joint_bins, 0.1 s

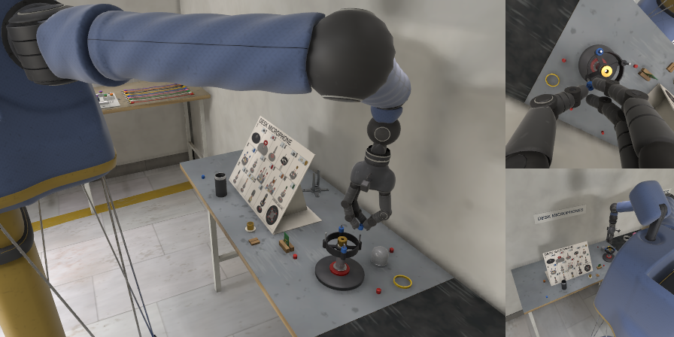R joints 97 64 -117 98 -71 4 12, 681 -530 182, -7 5 -100, -36 93 7, 0, tips 0 -14 177, 15 13 179, -15 4 175. Torso joints 872. Base. Camera -54 -1106 797, 49 74 -45, 82 -56 -3

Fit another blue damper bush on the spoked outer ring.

128 128 127 128 129 128 128 0 128 128 128 128 128 128 128 128 128 128 128 128 128
